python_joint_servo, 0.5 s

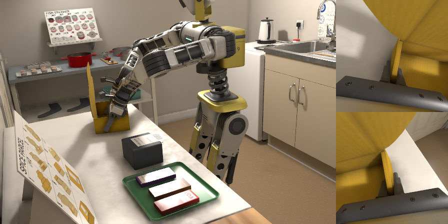R joints 66 46 -92 109 -146 70 -97, 490 -188 873, 53 -6 -84, -12 -99 0, 10. L joints 86 17 -116 93 -131 58 -91, 518 35 873, 52 -6 -85, -11 -99 0, 9. Torso joints 457. Base. Camera 611 1445 1434, -24 -91 -34, -96 28 -6
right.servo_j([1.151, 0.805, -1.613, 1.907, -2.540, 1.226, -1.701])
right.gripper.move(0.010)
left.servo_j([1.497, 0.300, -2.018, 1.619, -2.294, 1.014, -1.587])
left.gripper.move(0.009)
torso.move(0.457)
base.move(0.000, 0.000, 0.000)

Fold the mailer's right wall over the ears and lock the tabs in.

right.servo_j([1.118, 0.797, -1.630, 1.879, -2.591, 1.186, -1.678])
right.gripper.move(0.024)
left.servo_j([1.491, 0.301, -2.025, 1.622, -2.332, 1.013, -1.568])
left.gripper.move(0.000)
torso.move(0.456)
